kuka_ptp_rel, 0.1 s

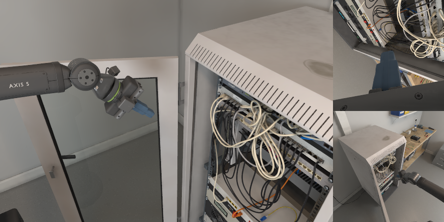R joints -87 6 91 -13 38 107, 86 562 1203, 18 69 -70, 15 68 71, 0. Camera 669 278 1685, -69 41 -59, 52 85 -2

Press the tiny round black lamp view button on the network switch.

PTP_REL {A1 0.86, A2 2.65, A3 -0.41, A4 -1.87, A5 -6.33, A6 1.36}
GRIP(0.5)
